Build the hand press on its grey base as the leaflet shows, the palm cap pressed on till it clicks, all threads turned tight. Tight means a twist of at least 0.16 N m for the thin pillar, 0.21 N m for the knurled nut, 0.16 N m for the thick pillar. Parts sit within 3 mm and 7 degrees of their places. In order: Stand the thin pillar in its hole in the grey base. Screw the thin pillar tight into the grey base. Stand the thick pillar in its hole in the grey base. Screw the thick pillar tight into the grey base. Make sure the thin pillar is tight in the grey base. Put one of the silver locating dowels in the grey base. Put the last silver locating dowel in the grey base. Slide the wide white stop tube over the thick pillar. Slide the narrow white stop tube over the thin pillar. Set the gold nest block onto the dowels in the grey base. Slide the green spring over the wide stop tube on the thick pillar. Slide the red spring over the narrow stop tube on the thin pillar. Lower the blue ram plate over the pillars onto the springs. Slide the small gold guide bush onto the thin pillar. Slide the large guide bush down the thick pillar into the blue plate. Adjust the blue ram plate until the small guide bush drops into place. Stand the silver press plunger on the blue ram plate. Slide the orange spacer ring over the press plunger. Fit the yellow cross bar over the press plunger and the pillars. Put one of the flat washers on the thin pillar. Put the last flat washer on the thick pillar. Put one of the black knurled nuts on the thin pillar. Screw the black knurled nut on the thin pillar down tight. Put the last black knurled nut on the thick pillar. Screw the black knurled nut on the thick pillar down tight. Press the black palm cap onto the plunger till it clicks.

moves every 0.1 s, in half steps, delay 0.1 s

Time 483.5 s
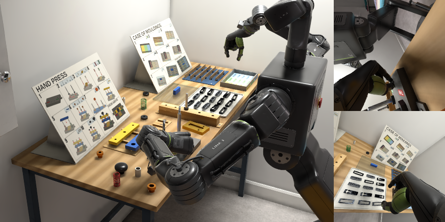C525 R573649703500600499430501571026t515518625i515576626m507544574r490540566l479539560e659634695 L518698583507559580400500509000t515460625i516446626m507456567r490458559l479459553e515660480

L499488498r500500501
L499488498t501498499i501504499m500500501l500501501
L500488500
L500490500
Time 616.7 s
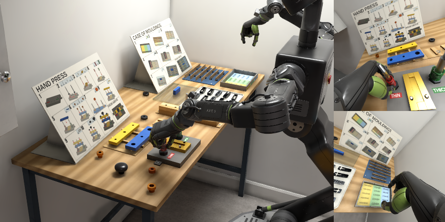C525 R599648757500600499430500571026t515518625i515575626m507544574r490540566l479539560e685634749 L501693582504596529598501481015t515468624i523437625m506439624r490457556l478458551e569624507

L500508500
hold
L500506500
hold
L498500501500500500500
hold
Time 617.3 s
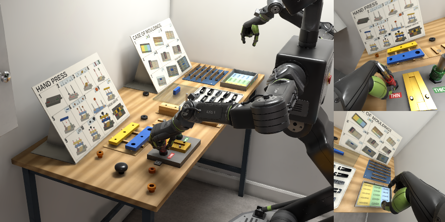C525 R599648757500600499430500571026t515518625i515575626m507544574r490540566l479539560e685634749 L501694582504596529598502481015t515468624i523437625m506440624r490457556l478458551e569624507

L500500500
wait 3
Lt500492498i500505498m500502499
Lt500496499i500502499m500501499
Lt500501500i500499500m500499500
Lt500503500i499497500m500498500
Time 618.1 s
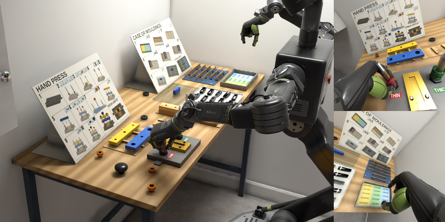C525 R599648757500600499430500571026t515518625i515575626m507544574r490540566l479539560e685634749 L501693582504596529598502481016t515468624i524436625m506439624r490457556l478458551e570624507

Lt500505500i499496500m500496500
Lt500508500i500493500m500492501r500501502l500501501
Li501495500r500500504l500500503
Lr500501504l500501504
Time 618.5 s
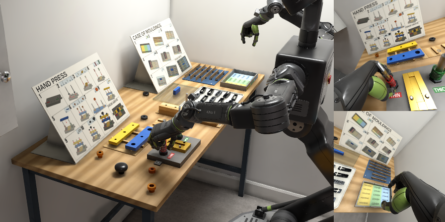C525 R599648757500600499430500571026t515518625i515575626m507544574r490540566l479539560e685634749 L501694582504596529598502481030t515476624i523430625m506432625r490458558l478459552e570624507

Lm501498500r500503505l501503504
L500492500r500503504l501502505
L501480502r500501504
L501458502r500499503
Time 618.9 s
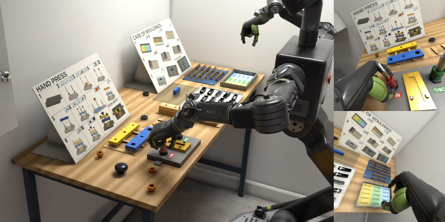C525 R599648757500600499430500571026t515518625i515575626m507544574r490540566l479539560e685634749 L501692582504596529598502481033t515477624i524429625m507430625r490460564l478461558e570623507

L500436500r500500502l500500502
L500410500
L501388502r500500501
L501392502
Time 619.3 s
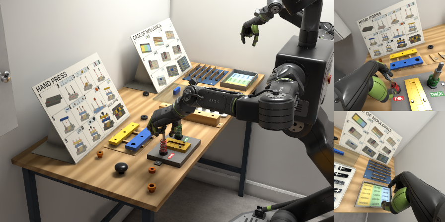C525 R599648757500600499430500571026t515518625i515575626m507544574r490540566l479539560e685634749 L501674582503596529598502481033t515477624i524429625m507430625r490460566l478461560e574620506

L501410502
L501444502501502497500
L498478501
hold
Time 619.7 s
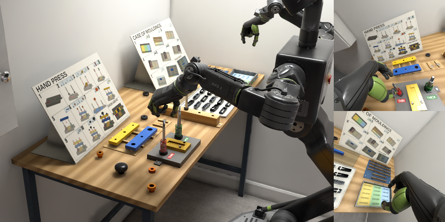C525 R599648757500600499430500571026t515518625i515575626m507544574r490540566l479539560e685634749 L501661582504596529598501481033t515477624i524429625m507430625r490460566l478461560e574620506

hold
L481508529492506502500t500503500i500497500m500496500
L461518561484512503500t500512500i500487500m500487500
L444528587478518504500
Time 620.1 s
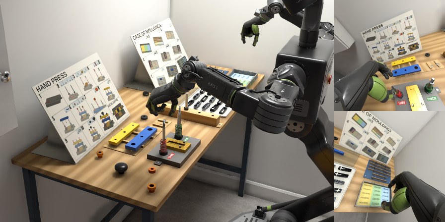C525 R599648757500600499430500572026t515518625i515575626m507544574r490540566l479539560e685634749 L497663588504597524597501476041t515481624i524425625m507425625r490460566l478461560e564627509

L436534597474522506500e363600593
L436540602470524508500
L441550599471524509500
L460580570481516507500
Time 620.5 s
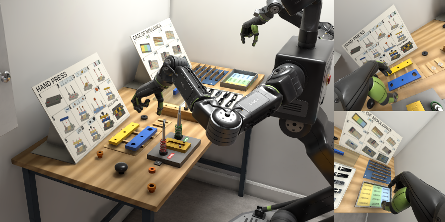C525 R599649757500600499430501571026t515518625i515575626m507544574r490540566l479539560e685634749 L484672608502600503592499460057t515489624i524416625m507417625r490460566l478461560e538646531

L479606535492506506500
L493598508
L498572501
L501540497
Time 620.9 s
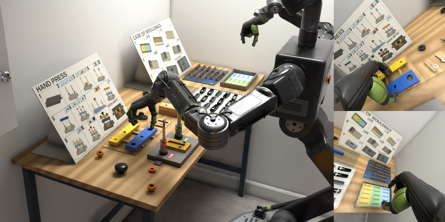C525 R599648757500600499430501571026t515518625i515575626m507544574r490540566l479539560e685634749 L481691613500600500591500458058t515489624i524416625m507417625r490460566l478461560e537653534

L501520497
hold
hold
hold
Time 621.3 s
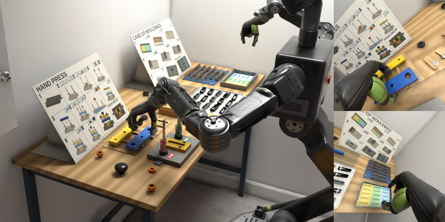C525 R599649757500600499430501571026t515518625i515575626m507544574r490540566l479539560e685634749 L481694613500600500591500458058t515489624i524416625m507417625r490460566l478461560e538654534

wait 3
L502498499
hold
L501498497
hold
L502500499
L502512499500502500500
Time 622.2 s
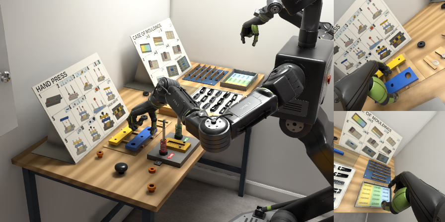C525 R599649757500600499430501571026t515518625i515575626m507544574r490540566l479539560e685634749 L481694612500600500591500458058t515489624i524416625m507417625r490460566l478461560e538654534

L502524499500504500500
L500530500
L500526500
L500516500
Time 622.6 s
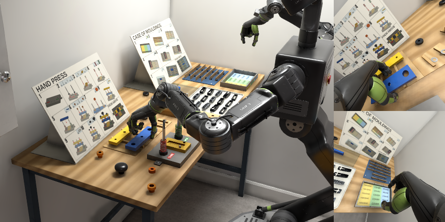C525 R599649757500600499430501571026t515518625i515575626m507544574r490540566l479539560e685634749 L481699613500600500590500456058t515489624i524416625m507417625r490460566l478461560e539656534

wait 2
L502498499
Lt500494500i500505500m500504500
Li500506500m500505500
hold
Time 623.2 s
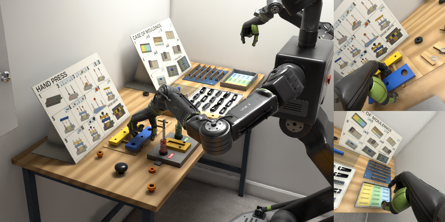C525 R599649757500600499430501571026t515518625i515575626m507544574r490540566l479539560e685634749 L482700613500600500590500456053t515487624i524419625m507419625r490460566l478461560e539656534

Lt500496500i500505500m500505500
Lt500496500i500505500m500504500
Li500501500m500504500
Lt500497500i500498500m500504500
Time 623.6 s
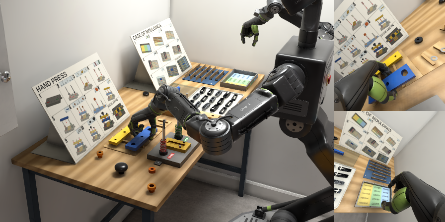C525 R599649757500600499430501571026t515518625i515575626m507544574r490540566l479539560e685634749 L481700613500600500590500456042t515482624i524424625m507424625r490460566l478461560e539656534

Lt501497500i500502500m500501500
Lt501485497i499508499m499507498r500500498l501500498
Lt502474493i498514498m499512496r500500497
Lt503470491i498515497m499515495l501499497
Lt503470491i499516497m500516496r500500497
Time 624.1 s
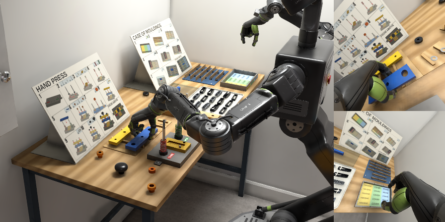C525 R599649757500600499430501571026t515518625i515575626m507544574r490540566l479539560e685634749 L482700613500600500590500456038t515479624i523426625m506425625r490460564l479461558e539656534

Lr500500497l501500497
Ll500500498
Lm499515495r500500497l500500498
Ll500500498
L500490500
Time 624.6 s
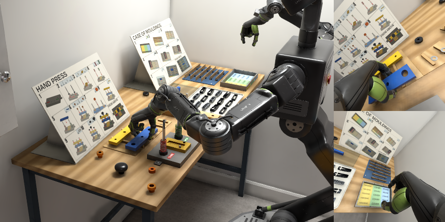C525 R599649757500600499430501571026t515518625i515575626m507544574r490540566l479539560e685634749 L481700613500600500590500456038t515479624i524426625m507426625r490460560l479460555e539656534

L500480500r500499497l500499498
L500464500
L501452497
L509430496r500499499l500499498
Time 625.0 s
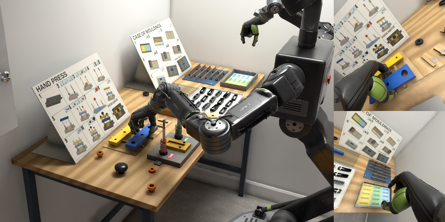C525 R599649757500600499430501571026t515518625i515575626m507544574r490540566l479539560e685634749 L481695613500600500590500456038t515479624i524426625m507426625r490459557l478459552e538654534

L518412491
L539406484499500498500
L560410473r499499499
L571414468e523452460
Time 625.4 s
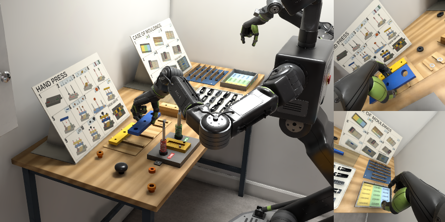C525 R599649757500600499430501571026t515518625i515575626m507544574r490540566l479539560e685634749 L487678610500600500590500456038t515479624i524426625m507426625r490458556l478459551e539647530

L577416465e528452457
L577416465501500497500
L573424467
L555464476
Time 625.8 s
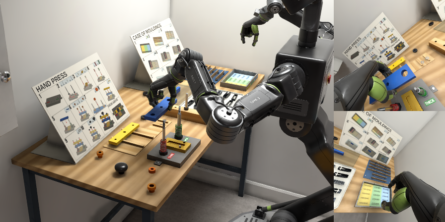C525 R599648757500600499430501571026t515518625i515575626m507544574r490540566l479539560e685634749 L503660603500600500590500456038t515479624i524426625m506426625r490458556l478459551e545638522

L532512484
L514530493
L503522496
L500510500
